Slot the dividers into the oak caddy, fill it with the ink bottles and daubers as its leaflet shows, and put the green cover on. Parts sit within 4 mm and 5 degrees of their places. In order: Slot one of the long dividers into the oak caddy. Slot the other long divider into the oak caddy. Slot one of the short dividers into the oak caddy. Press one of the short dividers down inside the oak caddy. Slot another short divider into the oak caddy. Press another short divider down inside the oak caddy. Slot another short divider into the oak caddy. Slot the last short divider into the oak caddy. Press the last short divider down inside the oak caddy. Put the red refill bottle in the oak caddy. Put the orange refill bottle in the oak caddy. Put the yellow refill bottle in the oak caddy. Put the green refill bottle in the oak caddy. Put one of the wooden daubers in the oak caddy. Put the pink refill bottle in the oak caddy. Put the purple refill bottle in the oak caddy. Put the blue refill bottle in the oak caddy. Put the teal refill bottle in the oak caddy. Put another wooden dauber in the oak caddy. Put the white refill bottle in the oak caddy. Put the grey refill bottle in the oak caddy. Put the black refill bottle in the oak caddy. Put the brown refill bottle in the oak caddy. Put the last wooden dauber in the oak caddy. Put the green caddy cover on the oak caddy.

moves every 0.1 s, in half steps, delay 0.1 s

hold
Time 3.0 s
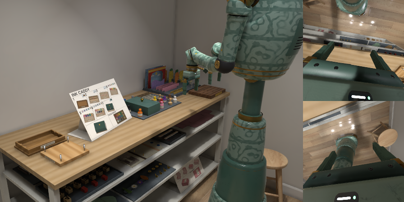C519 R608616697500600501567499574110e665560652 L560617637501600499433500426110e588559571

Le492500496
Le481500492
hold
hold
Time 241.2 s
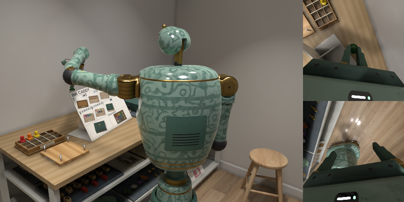C519 R578722648501600500599499512110e591666577 L376619653469595495482500598017e397584583

L444520407499528499500
L441524410500528497500
L440528411501528499500
L441536413500528500500
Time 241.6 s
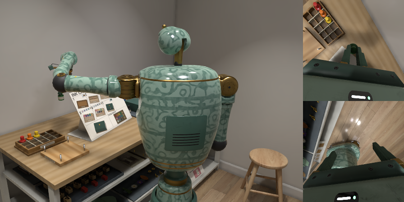C519 R578722648501600500599499512110e591666577 L363624634470595501503500600017e394586561

L446544417500528500500
L450554423500530500500
L459564429500530503500e513504428
L471564434500530506500
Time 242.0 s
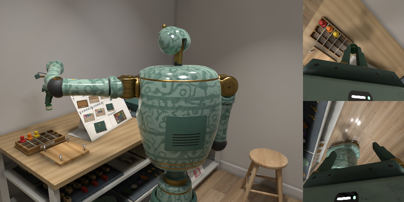C519 R578722648501600500599499512110e591666577 L353633618471595506521500598017e396586548

L484560446503526505500
L491558462502518504500
L496554480500510503500
L500540492
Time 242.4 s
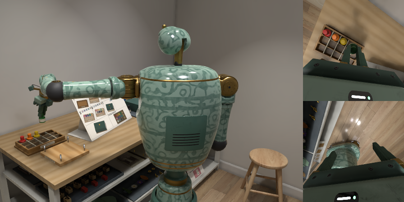C519 R578722647501600500599499512110e591666577 L348647607469594513539500592017e399587536

L501526496
hold
hold
L501498501
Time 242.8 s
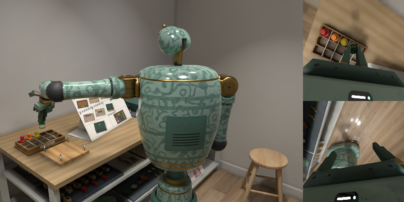C519 R578722648501600500599499512110e591666577 L348653605469594513540501592017e399587536

hold
L500500500
L501508501
L501520501
L501534501
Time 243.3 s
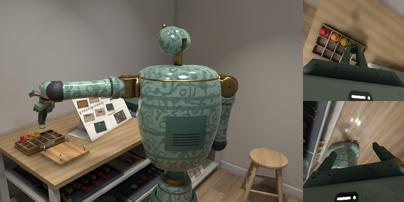C519 R578722648501600500599499512110e591666577 L348654606469594513540501592017e399587536

L500542500
L501540501e496508510
L501532501e499510504
L501528499
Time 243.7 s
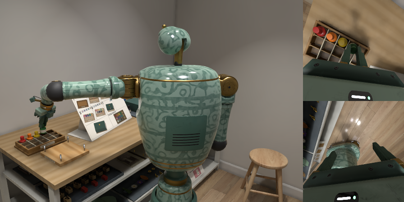C519 R578722648501600500599499512110e591666577 L348663606469594513540501592017e398588539

L501528499501500499500
L501524499
L500518500
L500508500
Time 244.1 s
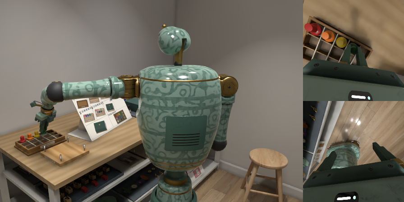C519 R578722648501600500599499512110e591666577 L348669606469594514540500592017e397589541

hold
hold
L501502499500500500510
hold
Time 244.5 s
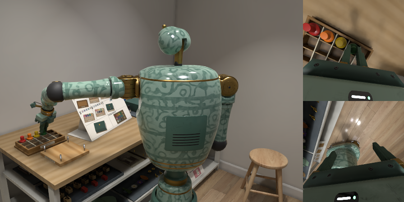C519 R578722648501600500599499512110e591666577 L348669606469594514540500592019e397589540

hold
hold
L500496500
L500488500
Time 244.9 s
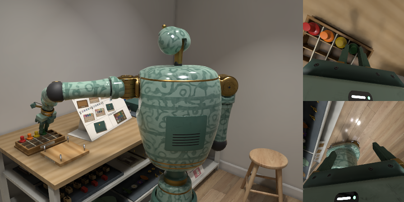C519 R578722648501600500599499512110e591666577 L348669606469594514540500592027e397589540

L501476499
L505458497
L511442494499500499509
L532432483497498495500
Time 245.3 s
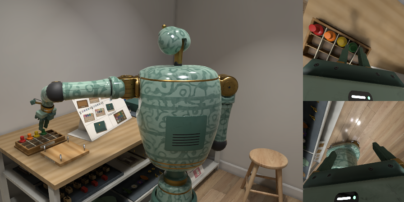C519 R578722648501600500599499512110e591666577 L349663606469594514540500592027e398588538

L557428473495496490500
L577434465494494486500e520490454
L591446461493494483500e523488453
L600456463493494483500e524480455
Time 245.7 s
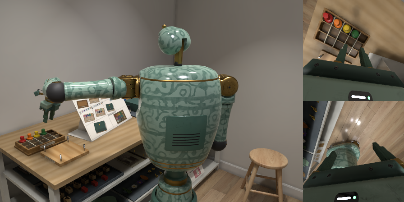C519 R578722648501600500599499512110e591666577 L364647599477597509537500593036e403585526

L606464466492494482500e521480465
L612474474493494481500
L615482482493494481500
L615488501492494482500
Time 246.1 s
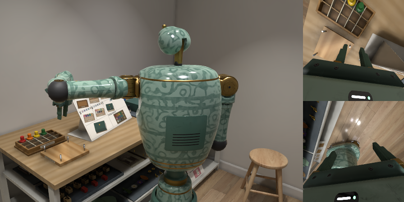C519 R578722648501600500599499512110e591666577 L387641593488599505533500595036e407580520

L613496521493494483500e486488528
L604506542495494485500e472500550
L595510561498494487500e462506573
L585514576498494490500e456518595
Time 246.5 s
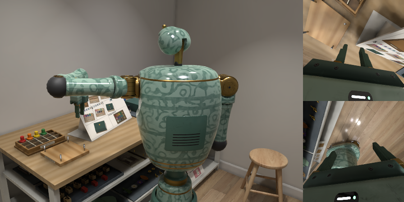C519 R578722648501600500599499512110e591666577 L407641599496600501529500596036e404578525

L575516584498496493500
L569514588498494496500
L564512590498492496500
L564508590501490496500
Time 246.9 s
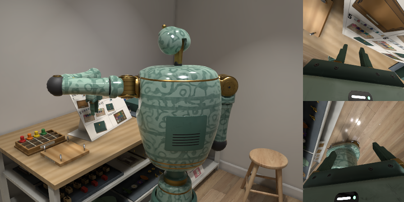C519 R578722648501600500599499512110e591666577 L424644620501600499523501597036e395586555

L566504591503488497500
L567500593501486499500
L567496593500484497500
L567494590500480497500e530516613
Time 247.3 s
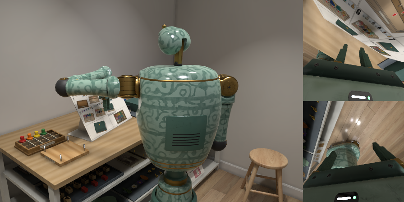C519 R578722648501600500599499512110e591666577 L439645640503600499513501599036e397595581

L569494588501478499500
L570496587503478500500
L573500584503478500500
L574506582503478500500
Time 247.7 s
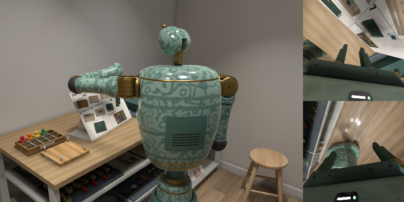C519 R578722648501600500599499512110e591666577 L454645659504600499497501600036e407597603

L575510581501476501500
L575514578501476501500
L578514578503478503500
L579514576503478503500
